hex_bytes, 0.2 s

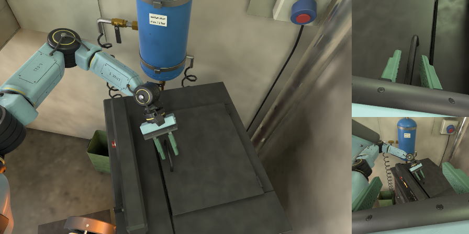R -200 300 -39, 24 23 94, 95 -27 -18, 110. L 23 741 370, 37 67 -64, -93 30 -22, 34. Camera 1941, 5 82 57, 100 -6 0

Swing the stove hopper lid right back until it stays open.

8008008008008008000007FA803817800800800B11
